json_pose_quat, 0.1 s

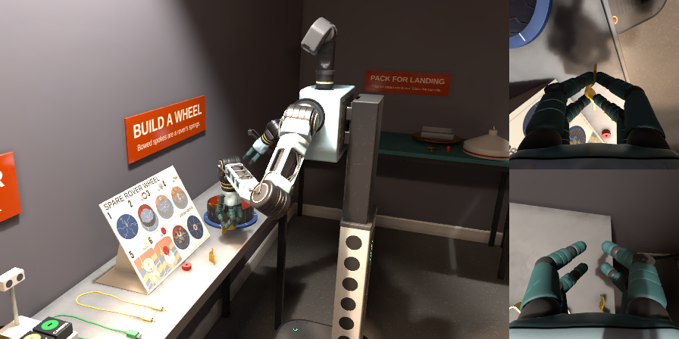R 455 -338 166, 65 -17 -74, 0 -97 23, 20, tips 19 -18 131, 19 18 131, -19 18 131, -19 -18 131. L 324 206 78, 0 0 -100, -91 42 0, 0, tips 19 7 130, 19 -6 130, -19 -11 130, -19 6 129. Base. Camera -266 1591 762, 32 -90 -30, -94 -34 2
{"right": {"position": [0.455, -0.338, 0.166], "rotation": [0.107, 0.932, 0.039, 0.344], "gripper": 0.020, "thumb": [0.019, -0.018, 0.131], "index": [0.019, 0.018, 0.131], "middle": [-0.019, 0.018, 0.131], "ring": [-0.019, -0.018, 0.131]}, "left": {"position": [0.324, 0.206, 0.078], "rotation": [0.001, -0.537, 0.843, -0.002], "gripper": 0.000, "thumb": [0.019, 0.007, 0.130], "index": [0.019, -0.006, 0.130], "middle": [-0.019, -0.011, 0.130], "ring": [-0.019, 0.006, 0.129]}, "base": [0.000, 0.000, 0.000]}

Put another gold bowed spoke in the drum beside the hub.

{"right": {"position": [0.455, -0.339, 0.166], "thumb": [0.019, -0.018, 0.130], "index": [0.019, 0.019, 0.131]}, "left": {"position": [0.324, 0.205, 0.083], "rotation": [0.000, -0.538, 0.843, -0.001], "thumb": [0.019, -0.017, 0.115], "index": [0.019, 0.029, 0.102], "middle": [-0.019, 0.026, 0.104], "ring": [-0.019, -0.026, 0.106]}}
